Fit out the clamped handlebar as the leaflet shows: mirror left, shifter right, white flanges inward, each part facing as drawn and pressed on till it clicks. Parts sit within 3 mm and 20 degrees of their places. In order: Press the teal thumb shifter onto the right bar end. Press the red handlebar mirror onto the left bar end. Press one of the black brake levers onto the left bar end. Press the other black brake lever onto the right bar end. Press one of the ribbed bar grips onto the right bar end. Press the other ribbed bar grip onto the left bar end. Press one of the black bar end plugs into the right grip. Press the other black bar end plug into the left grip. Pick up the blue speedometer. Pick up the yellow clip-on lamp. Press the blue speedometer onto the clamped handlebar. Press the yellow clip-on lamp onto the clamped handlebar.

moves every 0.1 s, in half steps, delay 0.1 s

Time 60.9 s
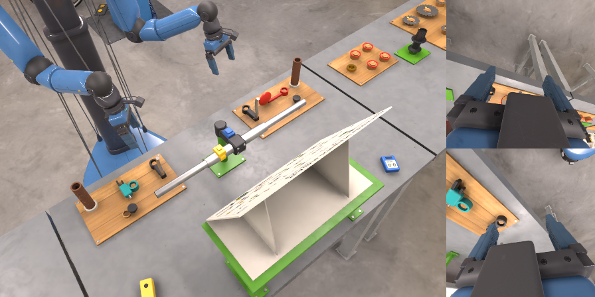C552 R411720435522597493487510599094e332680479 L488720523520598490562495578094e403689546

hold
B502503501
B507511505
B514522510
B520533515
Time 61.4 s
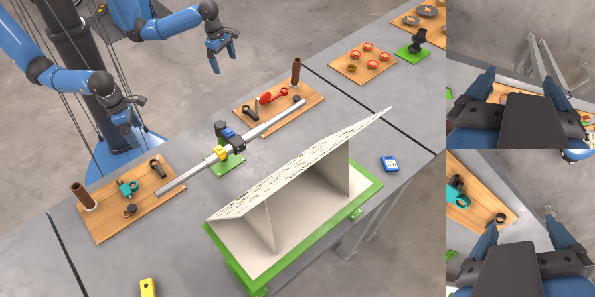C552 R415720435522597493486510598094e334680479 L490719524520597491561495579094e405689547

B526542519
B530548522
B531552524
B531553524
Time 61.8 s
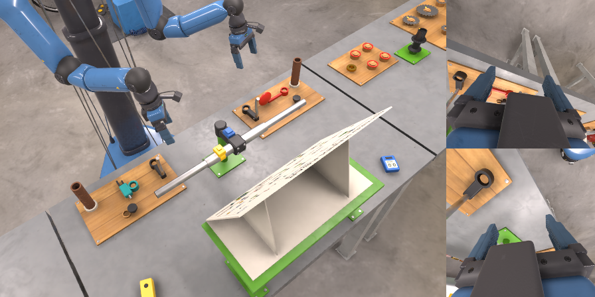C552 R445720439522597495480510597094e358680477 L515721532520598492557495582094e425689549

B531552523
B529547522
B525541520
B521533516
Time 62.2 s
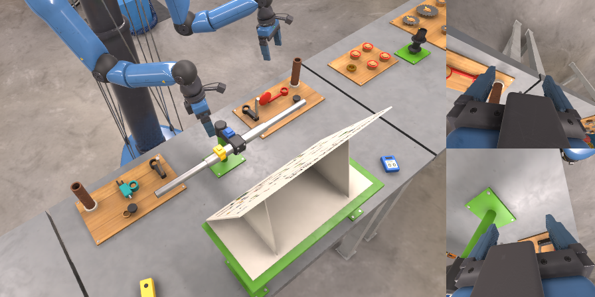C552 R478720445522597496473510596094e389680478 L541721544520598493551495586094e451689554

B515524511
B508512505
hold
hold
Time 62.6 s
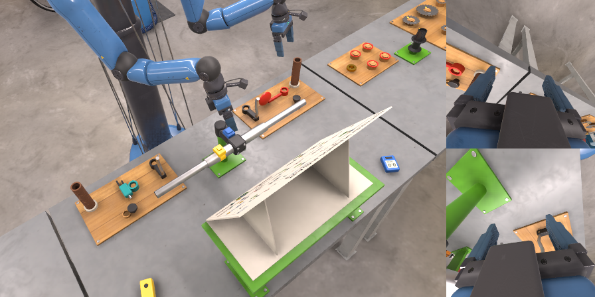C552 R492721448522598497470510595094e405680478 L552721548520598494548496587094e463689557

hold
hold
hold
hold
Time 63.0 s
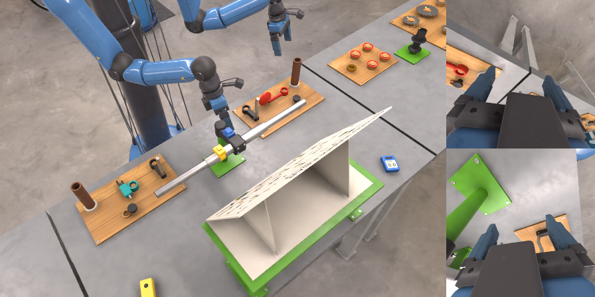C552 R490720448523597497470510595094e404680478 L550720548521598494548495587094e463689557

hold
hold
hold
hold
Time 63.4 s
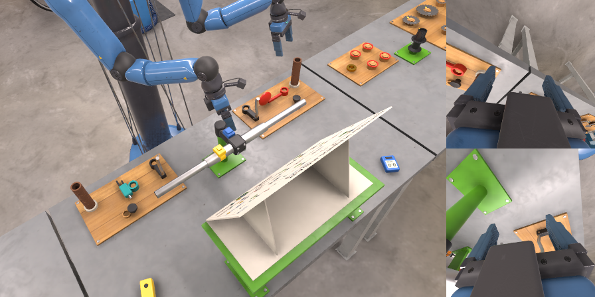C552 R491720448522597497470510595094e404680478 L551720548521598494548495587094e463689557

R500504500 L500504500
R503518501e500518500 L503520501e500518500
R503534501e500536500 L503534501e500536500
R500540500e500544500 L500538500e502544499
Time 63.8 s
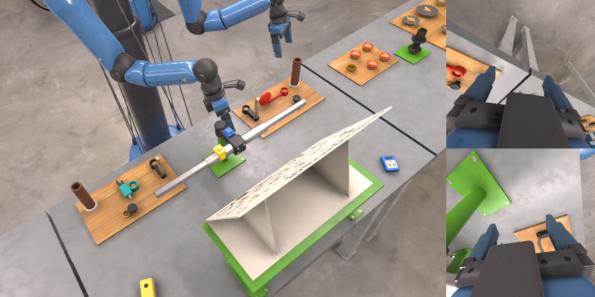C552 R490723448523597497470510595094e404681478 L551724548521598494548495587094e463690557

R499532498e500536500 L500532500e500536500
R497518499e500522500 L497520499e500522500
hold
R501500502 L500500500
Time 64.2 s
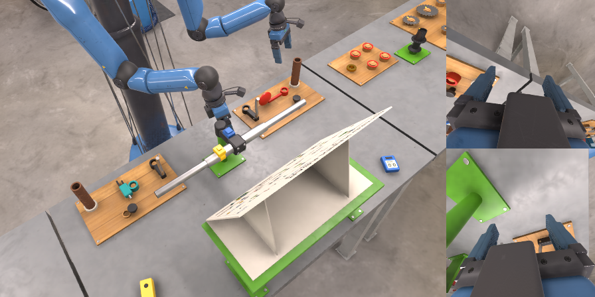C552 R490729448523597497470510595094e404689478 L551729548521598494548495587094e463698557

hold
hold
hold
R485498492500498500485 L493496488504506498460
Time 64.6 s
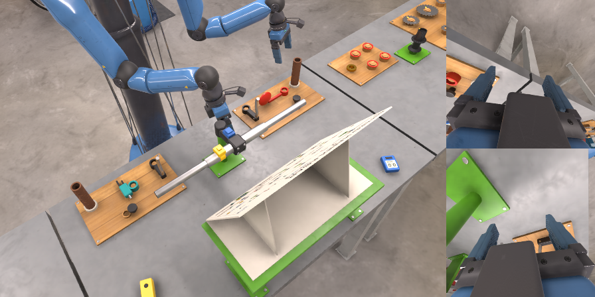C552 R491729448523597497470510595094e404689478 L551729548521598494548495587094e463698557

R464496483496494502500 L489492474510518497460
R437494470488482504500 L486488465521542493460
R416494456480468509500 L486488460533564489500
R406492450471452513500 L486488460539576488464
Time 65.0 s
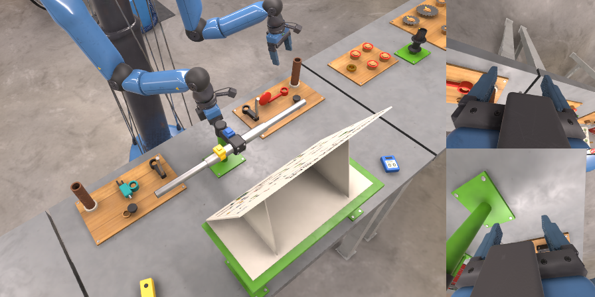C552 R480728443521598493461515591079e399691479 L549728542524597500567483573080e461698556

R402490448465442514500 L489486463541580487500
R399490447461440516500 L489486463543582486500
R402490448462438518500 L491486462543582486500
R404488447462438518500 L490488460541582487500
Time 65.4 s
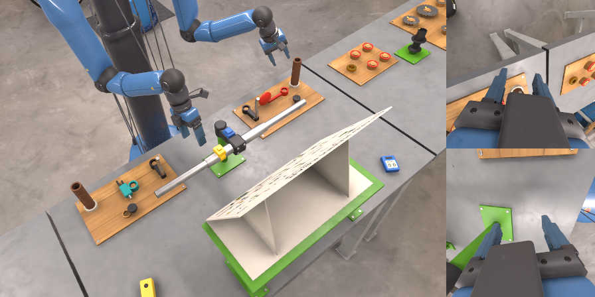C552 R459726432517595475425529560079e385696483 L546725533538592512591460512051e456698556

R403488445459438517500 L491486457541582487500
R404488447459438517500 L489486458543580486500
R405488449461438516500 L491486457543582486500
R407486448461438516500 L490486455541582487500
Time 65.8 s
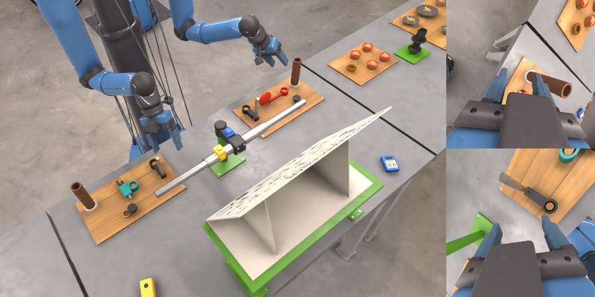C552 R438724421522588457404528509079e368698492 L544722524555583511573459445051e449698560

R409486451461440516500 L488486456541580487500
R415488455463444515500 L488488456539576488500
R421488458465448514500 L489490458536570490500
R423490457471456513500 L489492454535568488500
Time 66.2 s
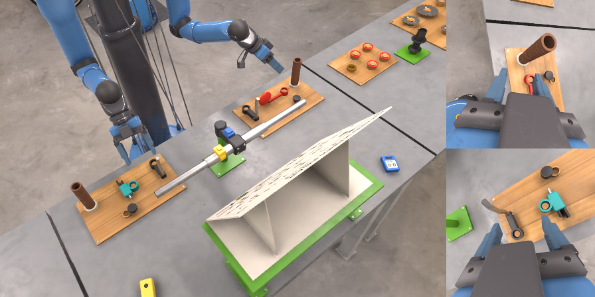C552 R418721410534577447409513460079e357697505 L541719514566575499523478405051e445698564

R419494454478466509500 L488492443535570488500
R440506459485480506500 L494500451526552493500
R475520470493492504500 L507516471512522496500
R498522483 L511520490
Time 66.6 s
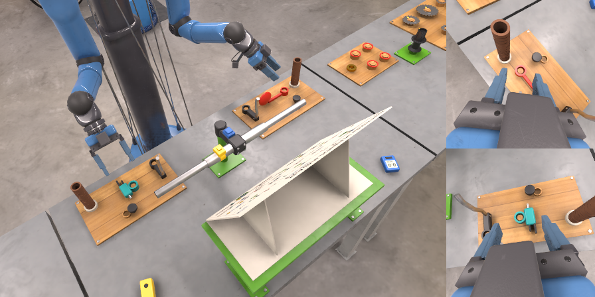C552 R404721402542572444420500440079e362697511 L540718504568572486480500402051e444698566

hold
hold
hold
hold
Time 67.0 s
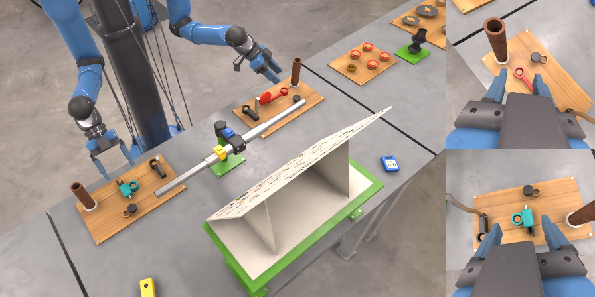C552 R404723400542572444420500440079e362697510 L541721503568572486480500402051e444698565

hold
R505512493 L507512496
R510524485 L517526493
R516542475500502500500 L528542492
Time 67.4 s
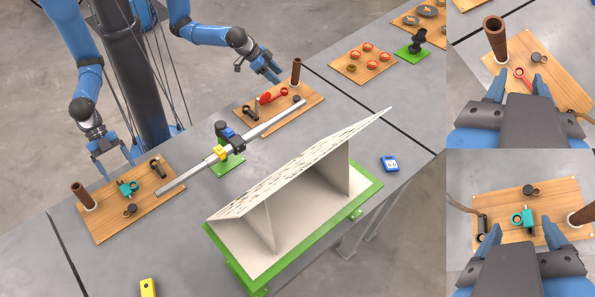C552 R404725399542572444420500440079e362697509 L542722503568572486480500402051e445698565

R521554471 L535554493501502502500
R518546475 L528546494
R513532482 L520532496500500500500
R508522489 L512522498
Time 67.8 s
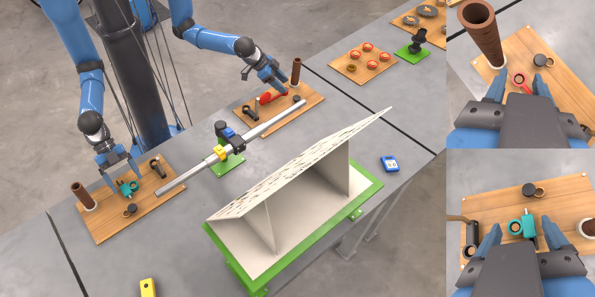C552 R409735394541572444419500441079e363698504 L548733502567572486479500402051e448698562

R503516494 L508514498
R503506496 L504506500
hold
hold
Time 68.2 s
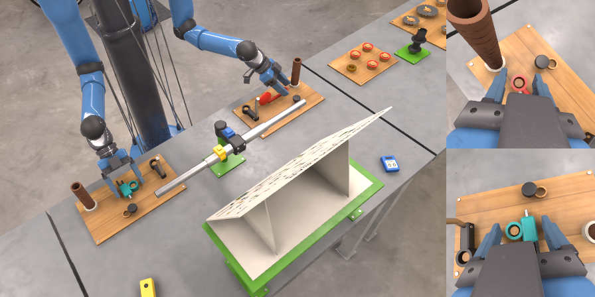C552 R409738392541572444419500441079e363698502 L550735501568572486479500402051e449698561

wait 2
R498500501502500499460 L498500501500500500460
R498500501502500499460 L500500500500500500460
R500500500500500500460 L500500500500500500460
R500500500500500500460
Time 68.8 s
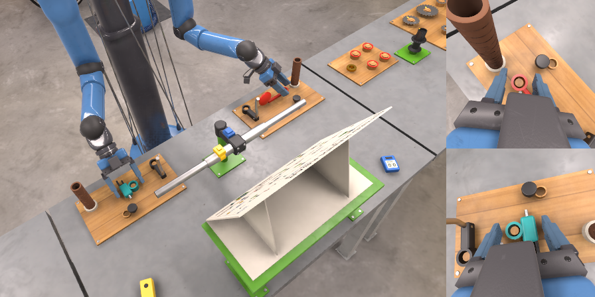C552 R409738392541572444419501441075e363698502 L550735501568572486479500402051e449698561

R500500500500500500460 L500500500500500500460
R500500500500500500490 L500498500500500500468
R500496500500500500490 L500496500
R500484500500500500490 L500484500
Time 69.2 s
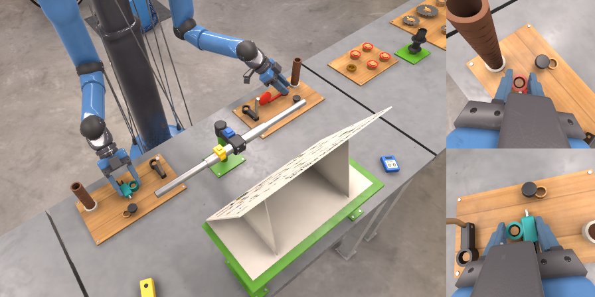C552 R409738392541572444419501441058e363698502 L550735501568572486479500402031e449698561

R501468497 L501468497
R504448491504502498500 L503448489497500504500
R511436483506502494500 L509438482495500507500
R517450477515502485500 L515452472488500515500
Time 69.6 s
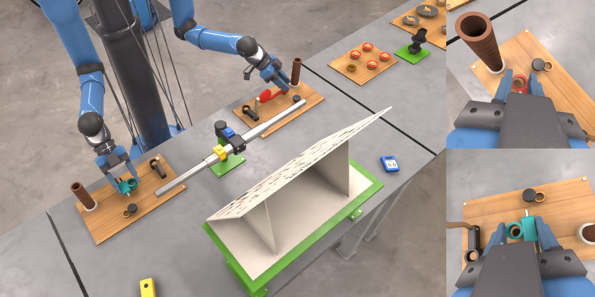C552 R410731392541572445419502441057e364698500 L550729500567573485479499402032e450698559

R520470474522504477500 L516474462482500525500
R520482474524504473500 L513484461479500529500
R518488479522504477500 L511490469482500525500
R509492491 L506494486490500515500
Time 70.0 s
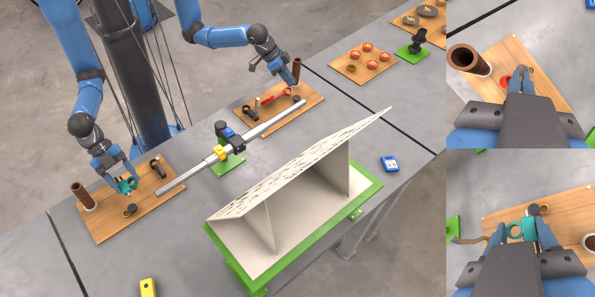C552 R414723386551573454419522445057e367698489 L553721493554580476481484403000e460698552

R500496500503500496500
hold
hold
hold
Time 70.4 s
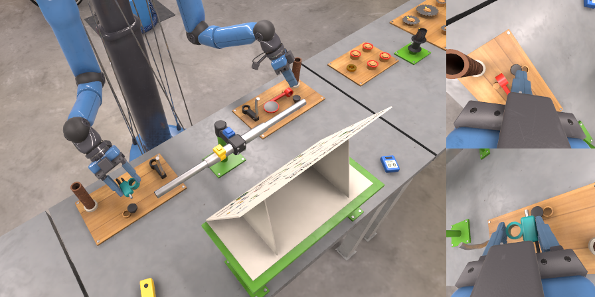C552 R415722385555572457420530447057e367698486 L554720491549583472482479404000e463698550

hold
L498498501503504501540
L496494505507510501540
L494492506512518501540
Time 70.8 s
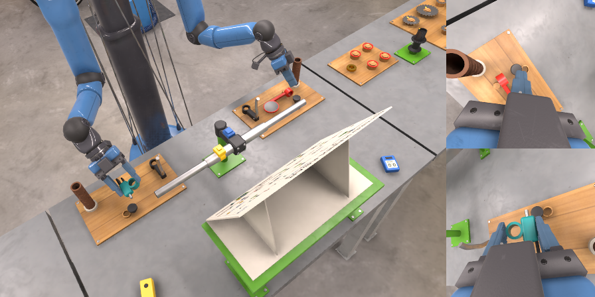C552 R415723385555572457420530447057e367698486 L554720491549583472481479404000e463698550

L494492506515524499540
L494494506518528500540
L496494505519530501500
L496494505519530501500
